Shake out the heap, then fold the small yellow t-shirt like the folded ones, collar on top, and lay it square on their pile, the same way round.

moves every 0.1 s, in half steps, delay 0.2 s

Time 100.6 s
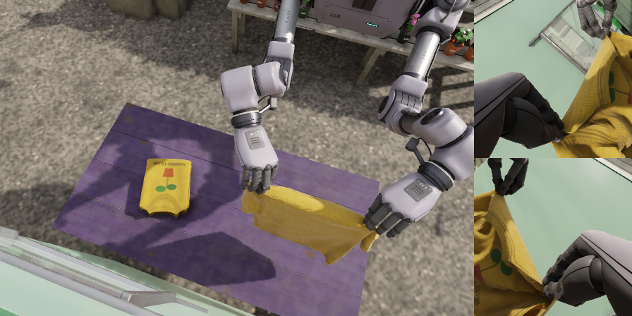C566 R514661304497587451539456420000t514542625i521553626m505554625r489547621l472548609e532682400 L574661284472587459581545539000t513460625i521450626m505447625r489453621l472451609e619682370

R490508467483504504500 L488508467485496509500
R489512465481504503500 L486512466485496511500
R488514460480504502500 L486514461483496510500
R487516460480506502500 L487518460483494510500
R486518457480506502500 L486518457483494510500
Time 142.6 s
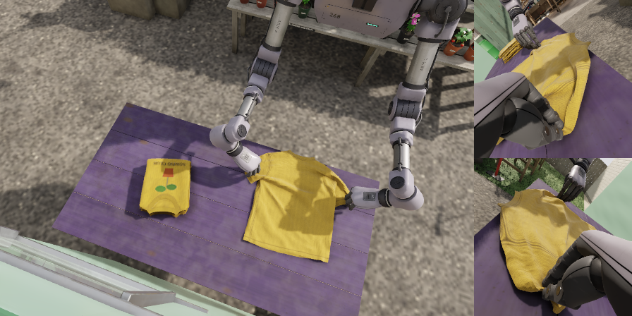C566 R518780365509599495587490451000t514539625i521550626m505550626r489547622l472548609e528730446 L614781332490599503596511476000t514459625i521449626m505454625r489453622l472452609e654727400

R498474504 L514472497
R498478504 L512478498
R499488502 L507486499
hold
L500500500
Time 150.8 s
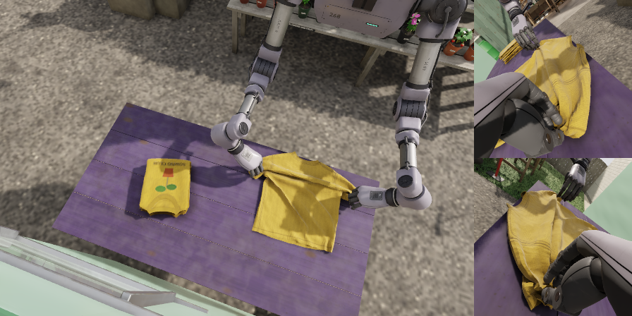C566 R519779366509599495587490451017t515532624i522563626m505565626r488565623l468568611e529730448 L619779332490599502596510475017t515468624i522436625m505437626r488436622l468434610e658727400

Rt500499500m500502500
Rr500503500
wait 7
R500498500 L500498500
R497488501 L503488499
R497476501 L504476500
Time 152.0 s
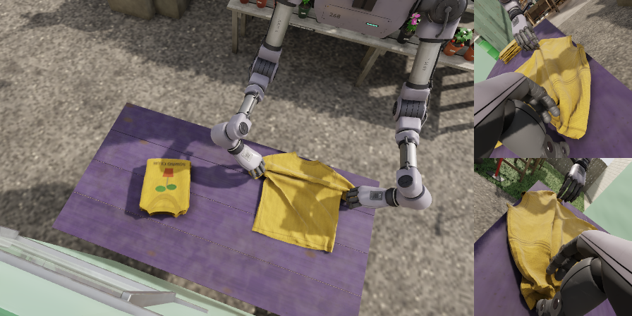C566 R519779366509599495587490451036t515521625i523573625m505573625r487573622l466573609e529730448 L619779332490599502596510475037t515479624i523427625m505428625r487428621l466427609e658727400

R495466502 L505466498
R495464502 L505462498
R495464502 L503462497500498500500
R496466500 L505466498500496500500
R493468495500504500500 L505470493502494501500
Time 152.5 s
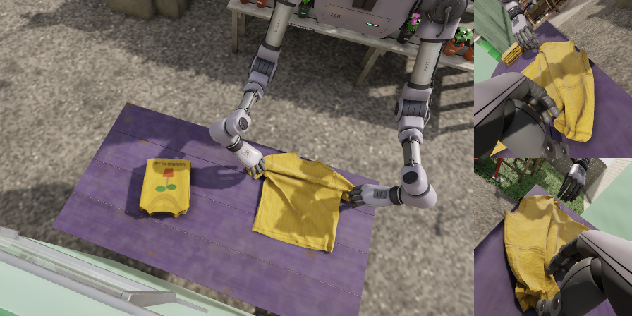C566 R518772366509599495587490451036t515521625i523573625m505573625r487573622l466573609e528730448 L620772332490599502596510475037t515479624i523427625m505427625r487428621l466427609e660727400

R493470491500506500500 L501470487502490501500
R490470483500508500500 L497470477500490500500
R487472475500508500500 L495472472500488500500
R484472467500508500500 L491474464500488500500
R484474461500508500500 L490474457500488500500
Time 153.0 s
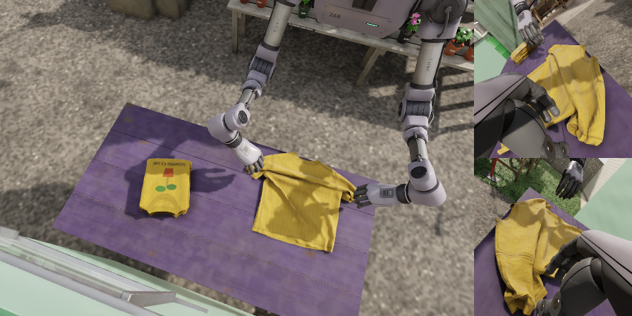C566 R517764364509599495585490448036t515521625i523573625m505573625r487573622l466573609e526729447 L621764329490599502598510481037t515479624i523427625m505427625r487428621l466427609e662726399

R483476454500508500500 L487476449500490500500
R481480448500506500500 L486480446500490500500
R479484446500506500500 L483484443498490499500
R479486446500508500500 L482488445498490499500
R481490448 L482490445500490500500
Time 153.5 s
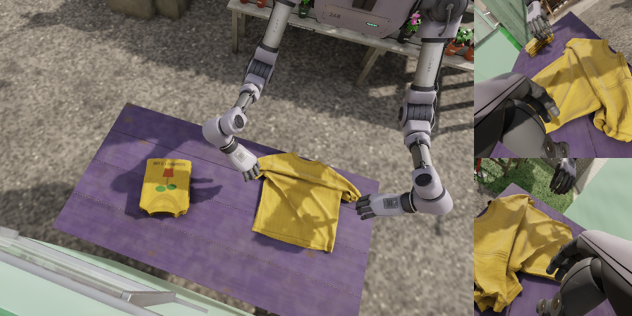C566 R511757352509599495581490442036t515521625i523573625m505573625r487573622l466573609e523721435 L617757316490599501599510492037t515479624i523427625m505427625r487428621l466427609e656719388

R482494449499506502500 L483492447500490500500
R484496454 L483494452497492501500
R488498460498504499500 L487498460498494499500
R492498477 L493500475
R498498490499502502500
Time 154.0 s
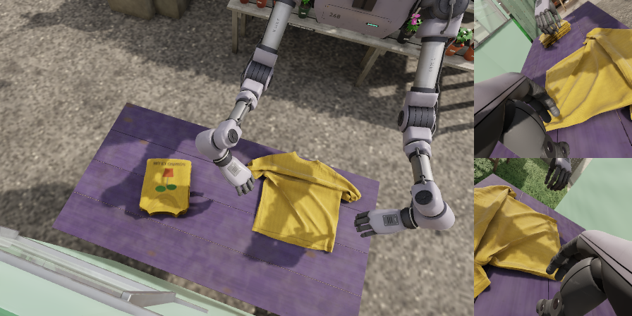C566 R507755340508600494578490438036t515521625i523573625m505573625r487573622l466573609e521714425 L613755303489599500599511500037t515479624i523427625m505427625r487428621l466427609e650711379

hold
R501502503500500500500
hold
hold
hold
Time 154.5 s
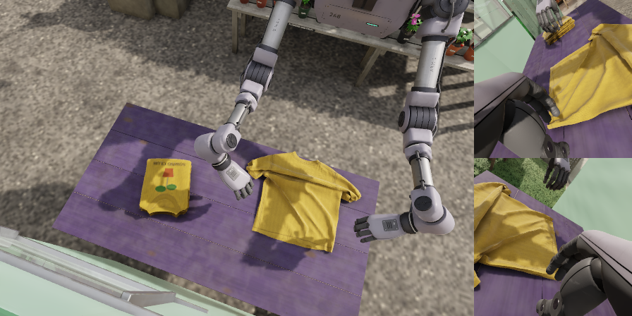C566 R506755337508599494577490437036t515521625i523573625m505573625r487573622l466573609e520711423 L612755300490600500599510501037t515479624i523427625m505427625r487428621l466427609e648708377

B508505500
B521513500
B533521500
B536524500
B533522500
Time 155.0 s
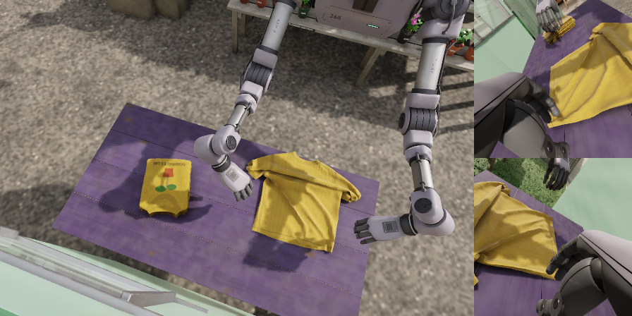C566 R507756332508599494577490437036t515521625i523573625m505573625r487573622l466573609e522711414 L613756295490599500599510501037t515479624i523427625m505427625r487428621l466427609e650708369

B521514500
hold
hold
hold
hold
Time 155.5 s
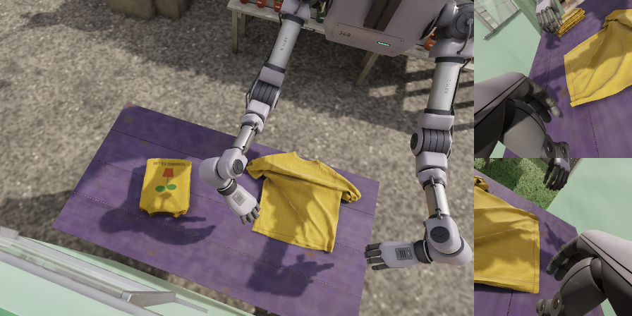C566 R511755317508599494577490437036t515521625i523573625m505573625r487573622l466573609e525711403 L617755280490599500599510501037t515479624i523427625m505427625r487428621l466427609e653708357

hold
hold
hold
hold
R500498500 L500498500
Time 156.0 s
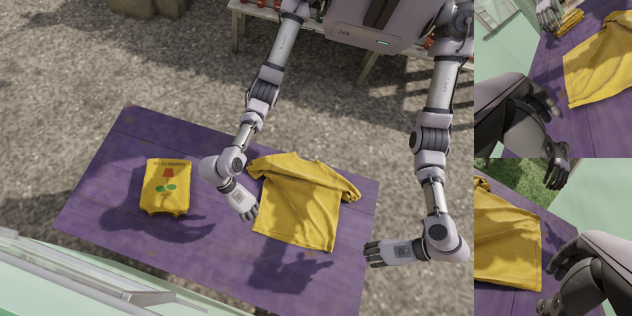C566 R511755318508599494577490437036t515521625i523573625m505573625r487573622l466573609e525711404 L617755281490600500599510501037t515479624i523427625m505427625r487428621l466427609e653708358

R500498500e500512500 L500498500e502512501
Re498520499 Le503522499
Re498526499 Le503528499
Re498526499 Le503528499
Re497532497 Le503532497
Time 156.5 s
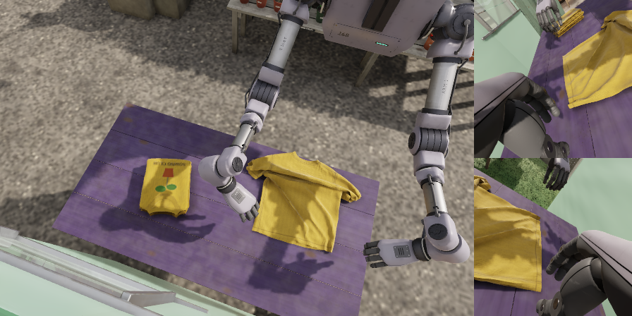C566 R511755318508599494577490437036t515521625i523573625m505573625r487573622l466573609e525714404 L617755281490600500599510501037t515479624i523427625m505427625r487428621l466427609e653711358

R500498500e497534497 L500498500e503534497
Re497536497 Le502536494
Re496536494 Le502536494
Re496536494 Le502536494
Re496534494 Le501534492
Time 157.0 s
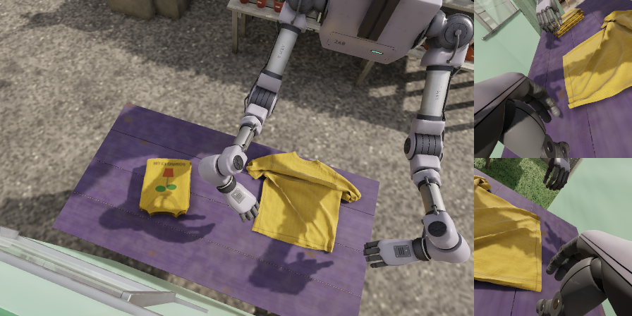C566 R511755318508599494577490437036t515521625i523573625m505573625r487573622l466573609e524721403 L617755281490600500600510501037t515479624i523427625m505427625r487428621l466427609e654718357

Re496534494 Le501534492
Re495532491 Le501532492
R500500500e497528492 L500502500e501528492
Re496524494 Le500524494
Re496520494 Le500520494
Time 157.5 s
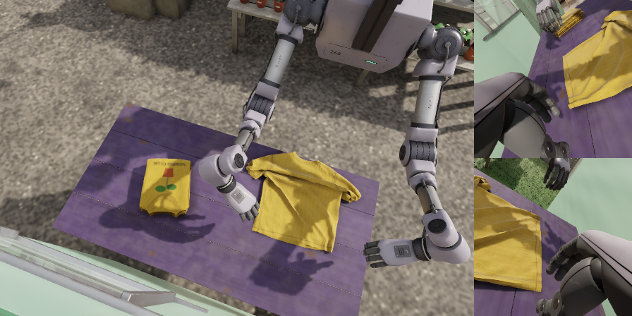C566 R511755318508599494577490437036t515521625i523573625m505573625r487573622l466573609e523730401 L617755281490600500599510501037t515479624i523427625m505427625r487428621l466427609e654728356

Re498516495 Le500516496
R500502500
Re499506497 L500502500e501506498
hold
hold
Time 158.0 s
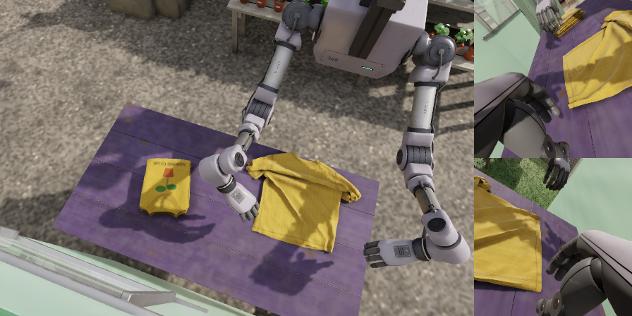C566 R511755318508599494577490437036t515521625i523573625m505573625r487573622l466573609e522735400 L617755281490600500600510501037t515479624i523427625m505427625r487428621l466427609e654733354

hold
hold
R505508493 L482504506
R512518488 L464508513
R516524483500498500500 L450516516500502500500
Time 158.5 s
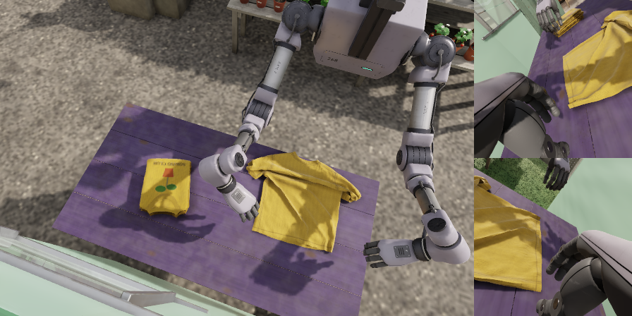C566 R511755318508599494577490437036t515521625i523573625m505573625r487573622l466573609e522736400 L617755281490600500600510501037t515479624i523427625m505427625r487428621l466427609e654733354

R519530482 L445522518
R517532481500498500500 L445526518500502500500
R519536482 L447530517
R518540484497498501500 L450536516500502500500
R514542487497498501500 L458540513500502500500
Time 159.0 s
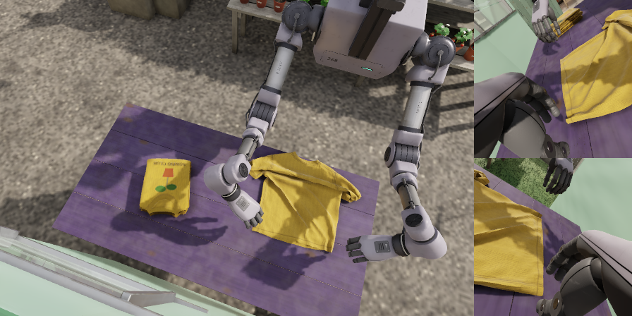C566 R515762313508599494578490438036t515521625i523573625m505573625r487573622l466573609e526735398 L603760285490599500599510500037t515479624i523427625m505427625r487428621l466427609e646736358

R510544491 L465544511
R509540495 L475544509499502502500
R508540497 L483546504
R506538496 L488548503
R503534497 L490546502
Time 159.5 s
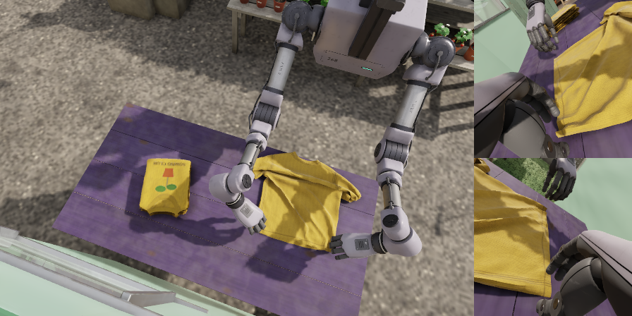C566 R518773311508599494579490439036t515521625i523573625m505573625r487573622l466573609e529735397 L594771288489599500599511498037t515479624i523427625m505427625r487428621l466427609e639739362

R500526500 L496538500500500500500
R500518500 L498524499
hold
hold
hold
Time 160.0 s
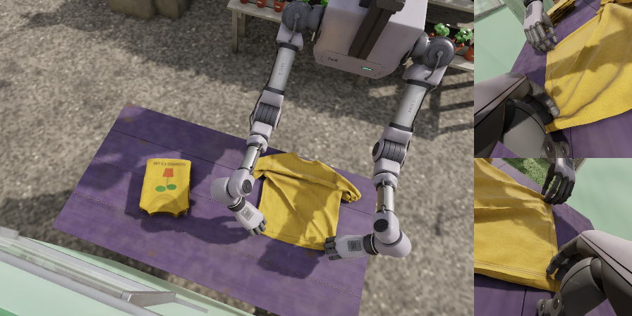C566 R519780310508599493579490439036t515521625i523573625m505573625r487573622l466573609e530736397 L592780289489599500599511498037t515479624i523427625m505427625r487428621l466427609e638740363

hold
R502502501 L500502500
R502504501 L500504500
R500506500 L500506500
R500506500 L500506500
R500506500 L500506500
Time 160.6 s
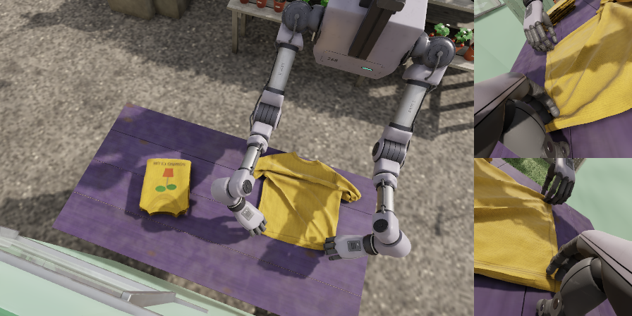C566 R519781310508599493579490439036t515521625i523573625m505573625r487573622l466573609e530736397 L592781289489599500599511498037t515479624i523427625m505427625r487428621l466427609e638740363

R500506500
Rt500500499 L499506502
Rt499500499
hold
hold
hold
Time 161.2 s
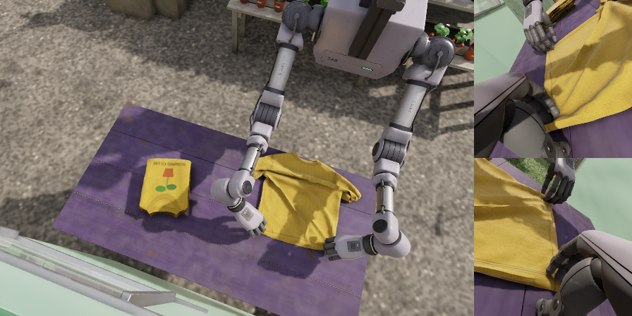C566 R519781310508599494579490439036t516521624i523573625m505573625r487573622l466573609e530736397 L592781288490599500599510498037t515479624i523427625m505427625r487428621l466427609e638740363

Rt499502500i500497500m500496500r500497500l501497500 Lt499496500i500503500m500504500r500503500l501504500
Rt499503501i500495500m500495500r500495500l501496500 Lt499495500i500505500m500505500r500504500l501505500
Rm500495500l501495500 Lm500505500r500504500l501505500
R502506501t499504500i500495500m500495500r500495500l501495500 Lt500495500i500505500m500505500r500504500l501505500
R502506501t499506500i500495500m500495500r500495500l501495500 Lt500495500i500505500m500505500r500504500l501504500
Ri500495500m500495500r500495500l501495500 L499504502t500495500i500505500m500506500r500504500l501504500
Rt500506500i500495500m500495500r500495500l501495500 Lt500494500i500505500m500506500r500504500l501504500
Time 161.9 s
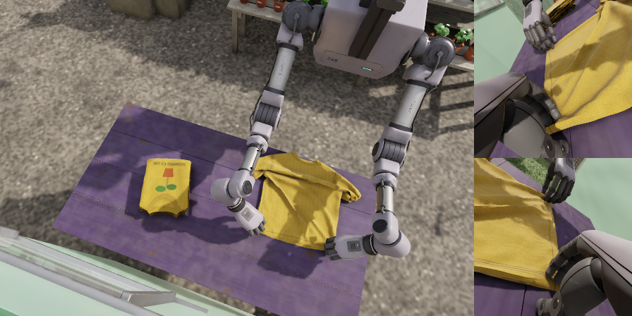C566 R519781310508600494579490439030t516522625i522567625m505567625r487567622l468568610e530736397 L592781288490599500599510498029t515477625i522433625m505433626r487432621l468432609e638740363

Rt500507500i500495500m500495500r500495500l501494500 Lt500494500i500505500m500506500r500504500l501504500
Rt500507500i500495500m500495500r500495500l501494500 Lt500494500i500505500m500506500r500504500l501504500
Rt500507500i500495500m500494500r500495500l501494500 Lt500494500i500505500m500506500r500504500l501504500
R503504503t500507499i500495500m500494500r500495500l501494500 Lt500493500i500505500m500506500r500504500l501504500
Rt500508499i500495500m500494500r500495500l501494500 Lt500493500i499505500m500506500r500504500l501504500
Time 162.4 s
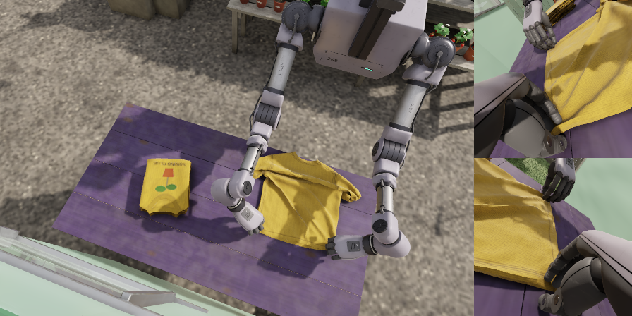C566 R519781310508600493579490439015t515529625i522560625m505559626r488559622l469559610e530736397 L592781288490599500599510498014t515470625i522441625m505442626r488439621l469439609e638740363

Rt500507500i499495500m500494500r500495500l501494500 Lt500493500i499506500m500506500r500504500l501504500
R500504500t500505500i499494500m500494500r500495500l501494500 L500504500t500493499i499506499m500506499r500504500l501504500
Rt500505500i499494499m500495499r500495500 L500506500t501492499i499506499r500504500l501504500
Rt500507500i500494499r500495500 Lt500491499i500505499r500504500l501504500
R502506501 Lt501490497r501506500l501505500
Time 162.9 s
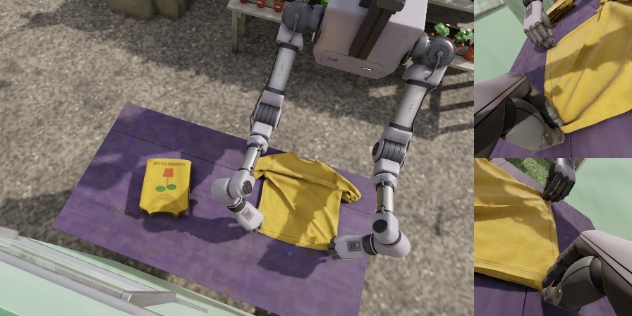C566 R519781310508599493579490439000t515538625i521552626m505550626r489552622l471551610e530736397 L592781289490599500599510498000t515463625i521448626m505450626r488445621l470445609e638740363

Rt500508499 Lt502480493i499510496m500507497r501506500l501504500
R502506501t500510497i500495498m500497499 L499506502t503470487i499516493m500510495
Rt502520492i499490496m500494497 Lt504468486i499517493
R501504503t503529487i499485493m500492496
Rt504531486i499484493m500492496
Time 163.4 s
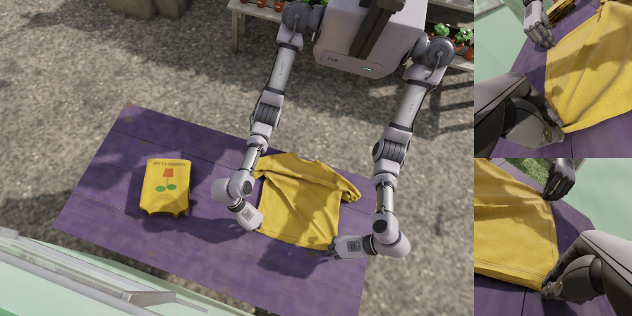C566 R519781310508599493579490439000t515540626i521549625m505548626r489547622l472548610e530736397 L592781288489599500599511498000t514461626i521449626m505451626r489452622l472451609e638740363

hold
R500504500t505529487
hold
R500506500 L501506503
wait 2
R501504503 L501508503
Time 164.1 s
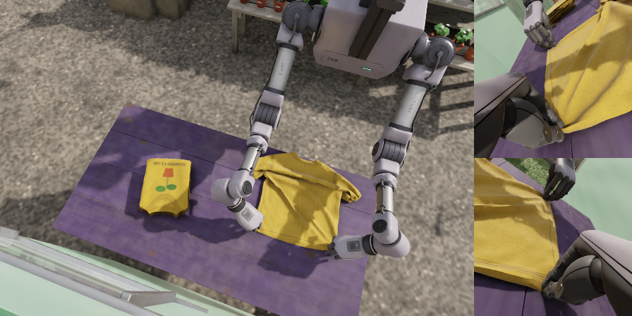C566 R519781310508599493579490439000t513542625i520548625m505547626r489547622l472548610e530736397 L592781288489599500599511498000t514461626i521450626m505451626r489453621l472451609e638740363

hold
L501506503
R502506501
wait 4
R501498498501498498500 L500500496
R499490493 L499492491
R497484488 L498486484
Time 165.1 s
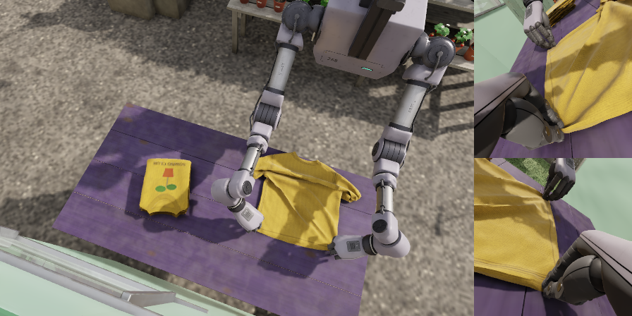C566 R519781310508599494579490440000t513542625i520548625m505548626r489547622l472548610e530735396 L592781288489599500599511498000t514461626i521450626m505451626r489453621l472451609e637739363

R495482485m500492495 L495484481
R494488484496500500500 L494488478497500501500
R494494482492500503500 L492496477495500502500
R494498482490500504500 L492498477490500502500
R494500482490500504500t502501500i500503501m500503500r500504500l499504500 L492498477488500503500
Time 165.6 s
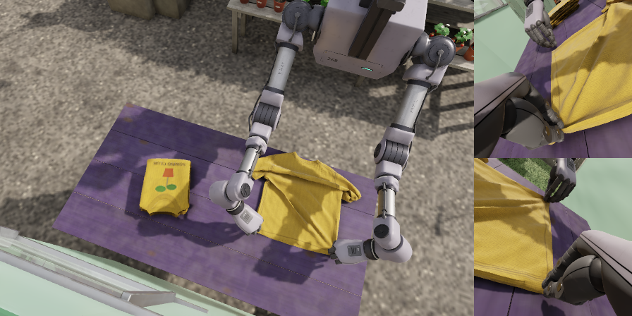C566 R518778306508599491579488440000t513542625i520548625m505547626r489547622l472548610e528731394 L591778283489599499599511498000t514461626i521450626m505451626r489453621l472451609e636734359

R493500482490500504500 L491498475488500503500
R493498482490500504500t501501499m500503500 L490500476490500504500
R495498481490500502500i500501500m500501500 L490500476490500504500
R496500483490500502500 L492500477490500502500
R495500485492500503500t501504498i500500499m500499499 L493500482493500501500
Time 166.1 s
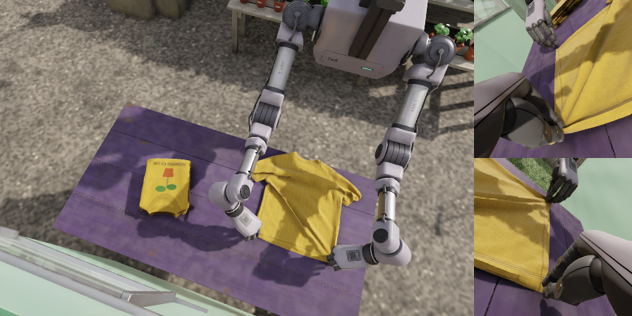C566 R516778301505598482580486442000t514541625i521551626m505551626r489551622l471552610e528729393 L588778277485598489599514496000t514461626i521450626m505451626r489453621l472451609e635731356

R496502490495500502500t501504499 L493500486495500502500
R497500492 L497500492
Rt501505499i500501500 L500500496497500501500
Rt501504499
Ri500502500
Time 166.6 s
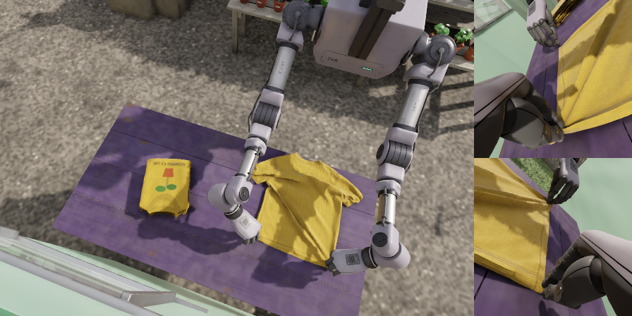C566 R515778298503598478580484442000t514540625i521549625m505550625r489551622l471552610e528728392 L587778273484598485599515496000t514461626i521450626m505451626r489453621l472451609e635728355

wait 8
Rt501503498i500503500
hold
hold
Rt501506498i500501500m500499500
hold
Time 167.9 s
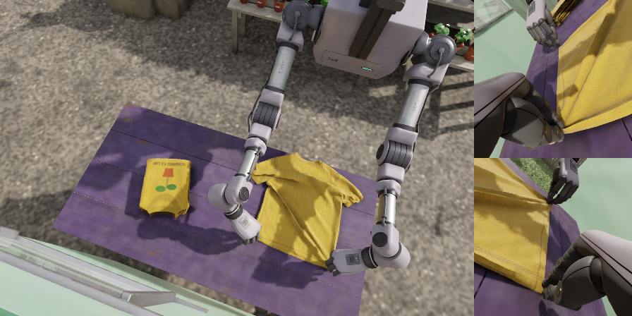C566 R515778298503598478580484442000t514540624i521549625m505550625r489551622l471552610e528728392 L587778273484597484599516496000t514461626i521450626m505451626r489453621l472451609e635728355

R500498500t501504499i500504501m500501500r500502500l500502500
R502496501503500499500t500495500i501512501m500509501r499509500l499505500
R502494501505500498500t500485500i502519502m500514501r499513500l497515500
R504492500507500499500t500482500i502516500m500516500r499516500l496517500
R506494502510500498500t501487500i501513499m500512500r499512500l497512500 L500500500
R507496505512500497500l499506499
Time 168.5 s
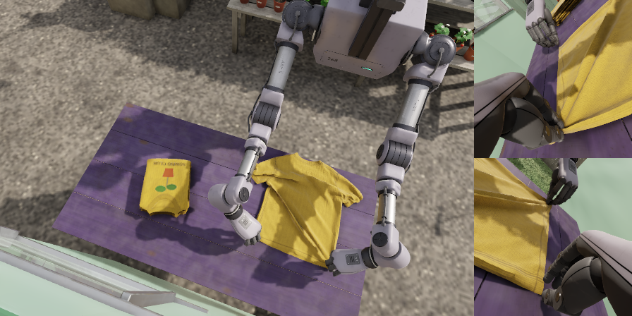C566 R515777298504598480580485442014t514532624i522562627m505560626r488561622l469562610e528727391 L587778273484597484599516496000t514461626i521450626m505451626r489453621l472451609e635728355

R507496505512500497500t501499500m500503500
R508496508512500498500i500501500l500501500
R511498511512500498500
R510500513510500498500t500501500i500499500
R510506513507500499500
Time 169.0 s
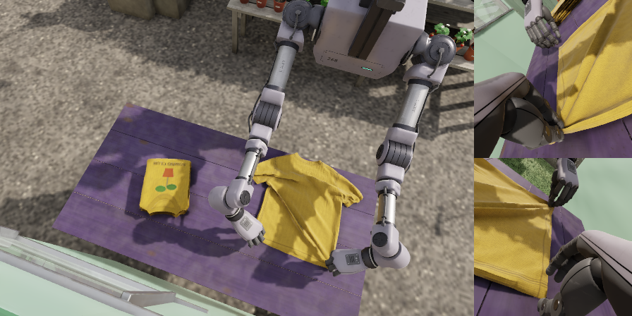C566 R517776300506599491580489440032t515523624i523571625m505570625r487570622l467571609e528722388 L587778273484597484599516496000t514461626i521450626m505451626r489453621l472451609e635728355

R508514512
R507522509
R504524506
R500516500
hold
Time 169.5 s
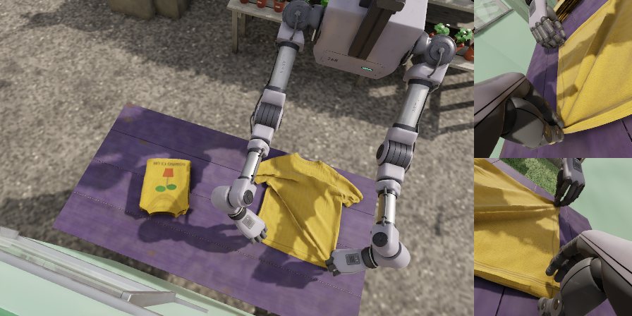C566 R520780304507600495580491440031t515524624i523570625m505570625r487570622l467571610e529725390 L587778273484597484599516496000t514461626i521450626m505451626r489453621l472451609e635728355

R498500499
hold
hold
hold
hold
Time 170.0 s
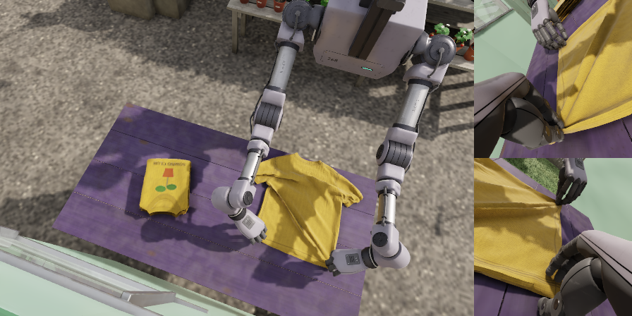C566 R519781303507600495580491440031t515524624i523570625m505570625r487570622l467571610e529725389 L587778273484597484599516496000t514461626i521450626m505451626r489453621l472451609e635728355

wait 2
R500504500
R501506498
R501506498
R503506499
R502508501
R502508501501500498500
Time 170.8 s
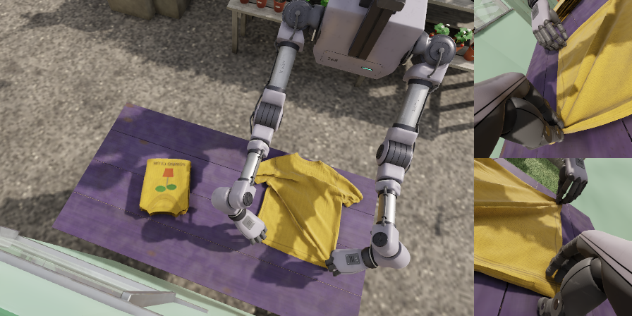C566 R519781303507600495580491440031t515524624i523570625m505570625r487570622l467571610e529724389 L587778273484597484599516496000t514461626i521450626m505451626r489453621l472451609e635728355

Rt500500501
hold
hold
R503508503t499500500
hold
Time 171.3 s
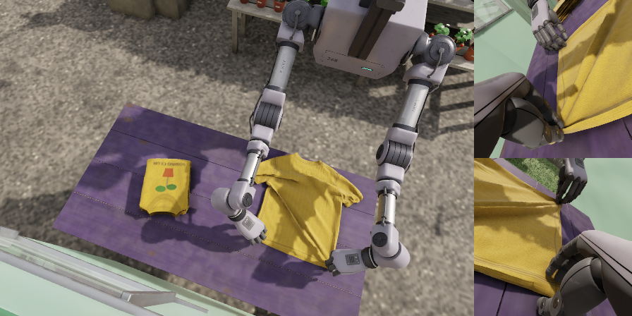C566 R519781303507600495580492440031t516524625i523570625m505570625r487570622l467571610e529723388 L587778273484597484599516496000t514461626i521450626m505451626r489453621l472451609e635728355

hold
Rt499500500
Rt499502500i500498500m500498500r500498500l500498500
R501508503497500497500t499505500i500495500m500495500r500495500l501495500
R501508503496500494500i500495500m500495500r500495500
R501508503495500491500t500505500i499495500m500495500r500495500l501495500
R504508502493500491500t500505500i499495500m500495500r500495500l501494500
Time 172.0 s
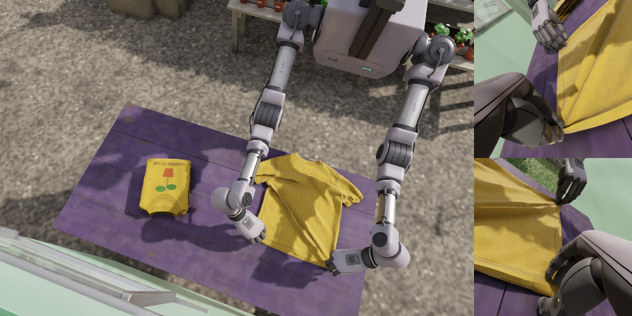C566 R519781303508600494579490440027t515525625i522567626m505567625r487567622l468568610e529724389 L587778273484597484599516496000t514461626i521450626m505451626r489453621l472451609e635728355

R506508502493500491500t500505500i499495500m500495500r500495500l501494500
R505508504495500491500t499506500i499494500m500495500r500495500l501494500
R503508503495500491500t500506500i499494500m500495500r500495500l501494500
R504508502493500491500t500506500i499494500m500495500r500495500l501494500
R503508503493500491500t500506500i499494500m500494500r500494500l501494500
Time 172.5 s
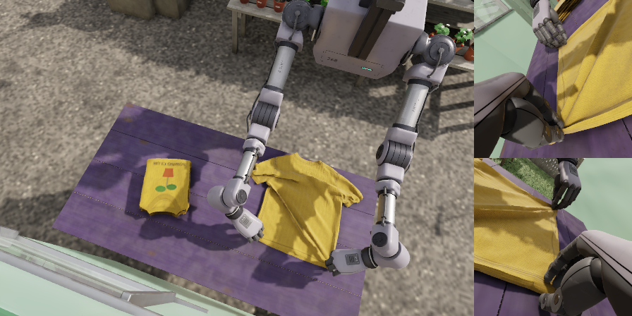C566 R519781303514598490579483441014t515530625i521559626m505559626r488560622l469559610e527725390 L587778273484597484599516496000t514461626i521450626m505451626r489453621l472451609e635728355

R503508503494500493500t500506500i499494500m500494500r501494500l501495500
Rt500506500i499493499m500494500r501494500l501494500
R504506502499500497500t500506500m500494500r501494500
Rt500506500i500496499r500495500
R504508502t500507499
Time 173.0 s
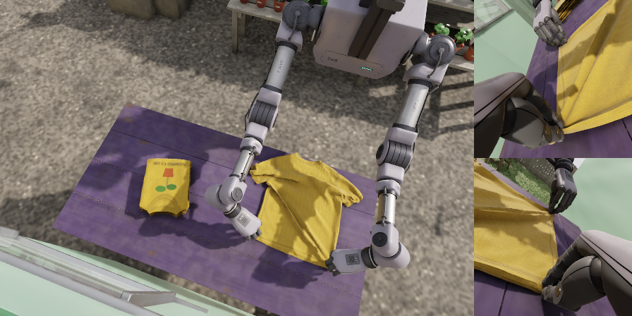C566 R519781303519597486578476441000t515539625i521550626m505550626r489551622l471551610e525727392 L587778273484597484599516496000t514461626i521450626m505451626r489453621l472451609e635728355

Rm500498499
Rt502519493i499489496m500494497
Rt504533483i498481491m500490494
Rt507542475i498476487m500487492
hold
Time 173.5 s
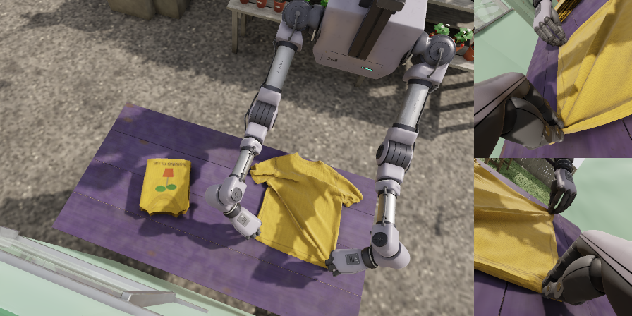C566 R519781303519597486577476441000t514542625i521550625m505548626r489547622l472549610e525727392 L587778273484597484599516496000t514461626i521450626m505451626r489453621l472451609e635728355

Rt507538477
hold
R503502499
R500500496497500501500
R497496492494500504500
R493492486491500505500
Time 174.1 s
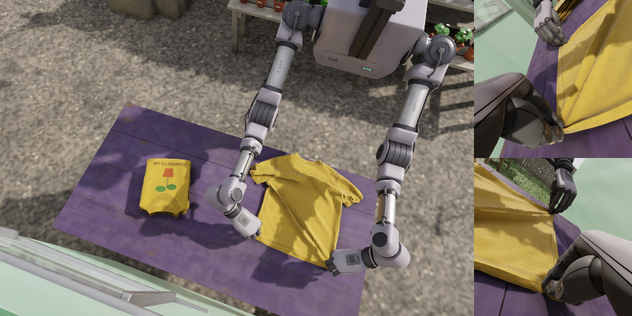C566 R519781303519597485577476441000t513546624i521550626m505548626r489547622l472549610e525726392 L587778273484597484599516496000t514461626i521450626m505451626r489453621l472451609e635728355

R492488484491500505500
R490488483491500507500
R492488484491500507500
R495490487491500505500
R496492490494500504500t502497501i500501500m500502499r500504500l499503500
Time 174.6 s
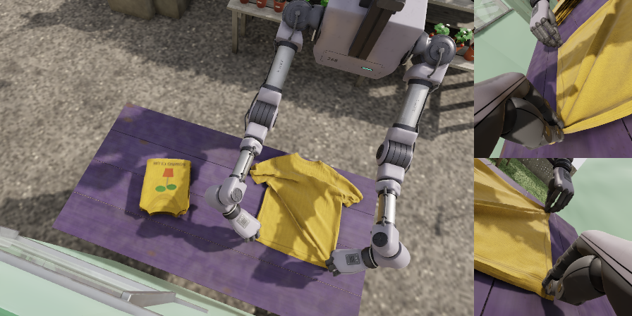C566 R517779300515597479578475443000t513546624i521550626m505548626r489547622l472549610e525725391 L587778273484597484599516496000t514461626i521450626m505451626r489453621l472451609e635728355

hold
Ri500499499
Rt502512495i499492497m500497498
hold
Rt501507497i500495498m500498499
